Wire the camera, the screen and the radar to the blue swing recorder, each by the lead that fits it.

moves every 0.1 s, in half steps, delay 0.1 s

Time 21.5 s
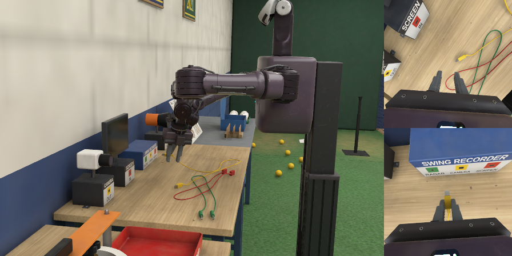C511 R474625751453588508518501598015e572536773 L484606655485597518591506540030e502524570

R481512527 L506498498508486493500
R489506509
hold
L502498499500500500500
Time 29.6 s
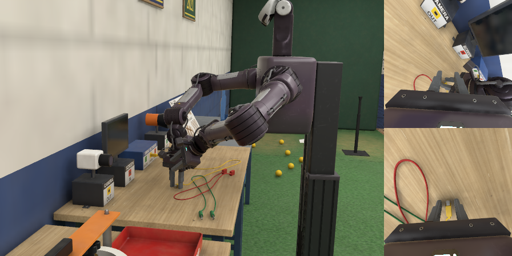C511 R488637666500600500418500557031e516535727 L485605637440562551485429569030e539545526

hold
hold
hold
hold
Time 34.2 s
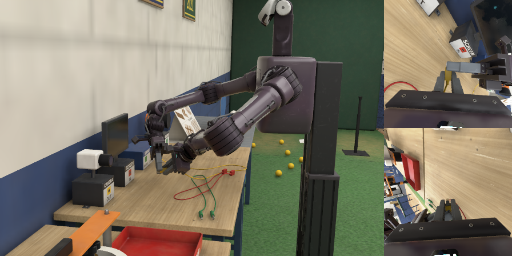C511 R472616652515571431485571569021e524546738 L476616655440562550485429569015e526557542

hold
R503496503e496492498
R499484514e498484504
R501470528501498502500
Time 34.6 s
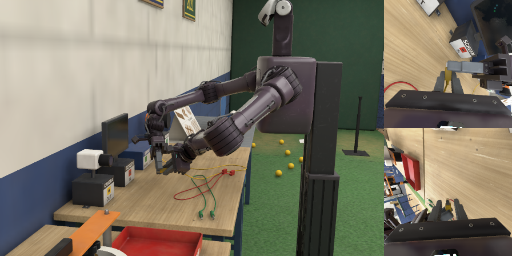C511 R472615652515571431485571569030e524545738 L476616655440562550485429569015e526557542

R518460545505490506500 L499500493496510498500
R539456554509482511500 L493504482490520498500
R547468544516470518500 L481508460473520497500
R546486529521460524500 L473512444459518496500e473462508
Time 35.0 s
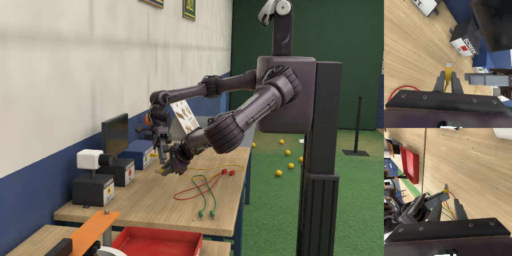C511 R476607662517575437474566571030e527539745 L474617652445566552491434574015e526555540

R544496517519456528500 L465512435452516497500e463460519
R544500514516456531500 L462514432449514497500
R543500513512454532500 L462512435451516498500
R545498512508454533500 L458512436453520501500
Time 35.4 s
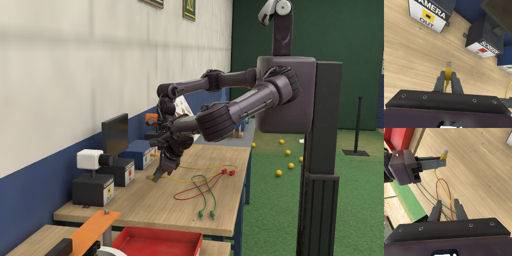C511 R486606666517587454438546564030e528532748 L466620638452582531500464593015e520547543

R548500509504456531500e516480521 L449516433453522504500
R546502507501456531500e521486524 L442520434456522504500
R544502504498460528500 L439520445471514504500e482484521
R540500503496468522500 L442522461486506502500
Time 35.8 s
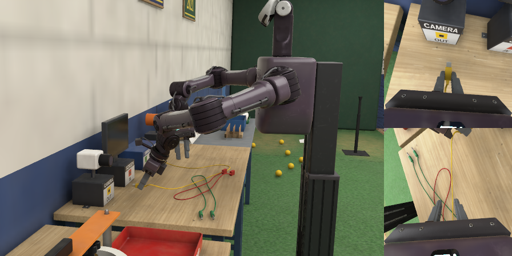C511 R495607668509591460412526539030e532529753 L454624624454588511516497599015e514543548

R530500501496476517500 L456516480
R521502500498486510500 L473512494
R511498501498494504500 L489504499501500502500
R504498499 L497500500
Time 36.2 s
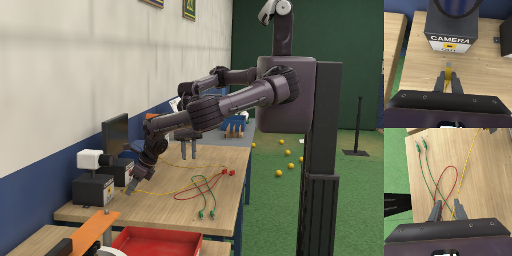C511 R501607669506591459404517524030e537528757 L445628620453588508518500598015e513542551

hold
R502498499500500500500
L503498500
hold
R503500500 L486498502
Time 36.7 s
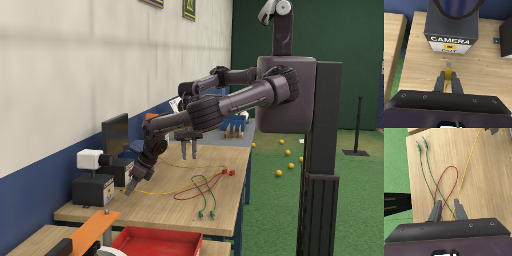C511 R501607668506591459404516523030e537528758 L445628620453588508518500598015e513542551

L461500504
L454500505500502497500
L466498506
L477496504
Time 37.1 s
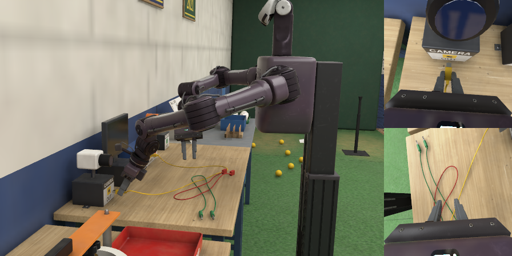C511 R501607669506591459404516523030e537529758 L437628621454588509519500598015e511543555

L483496502
L481498503
L480500504
L481498503
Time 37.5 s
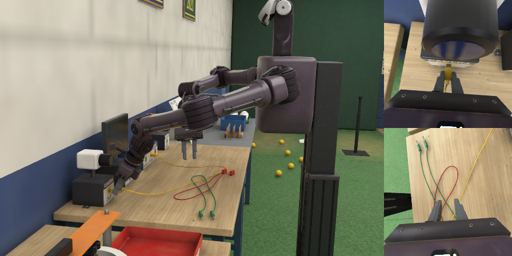C511 R501607668505591459404516523030e537528758 L433628622454589509519500598015e509543558

hold
L486500502
hold
hold
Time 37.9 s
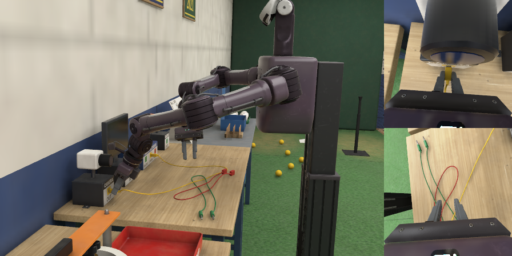C511 R501607668506591459404516523030e537529758 L432628622455589509519500598015e508543560

hold
L479498503
L470498505
L473500505501498504500
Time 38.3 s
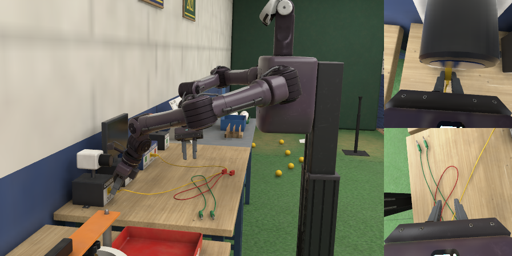C511 R501607668505591459404516523030e537529758 L432628622456589508519500598015e508543561

L470502505
Le495494510
hold
hold
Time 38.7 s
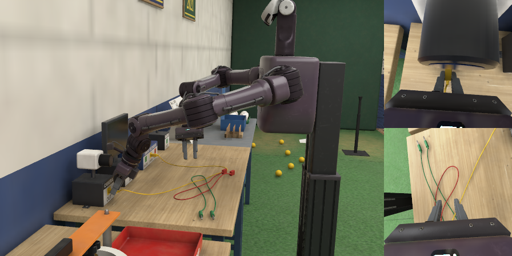C511 R502607668505591459404516523030e537529757 L432628622456589508519500598015e507542563

L487500501
L500500500
L506498500
L506498500
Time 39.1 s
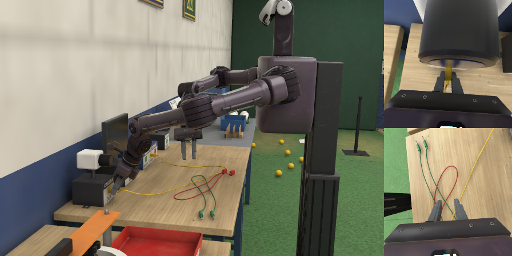C511 R500607669506591459404517524030e537529758 L432628622454589508519500598015e508542560

hold
hold
hold
hold
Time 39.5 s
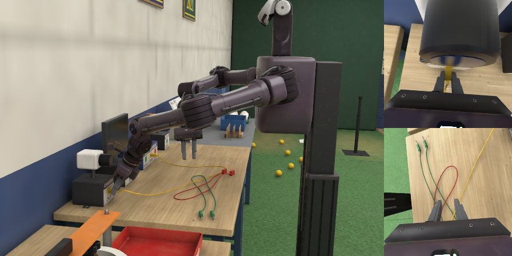C511 R501607669506591459404517524030e537529758 L432628622454588509518500598015e508542560

L503498500
R503498500 L503500500500500500516
hold
L503500500
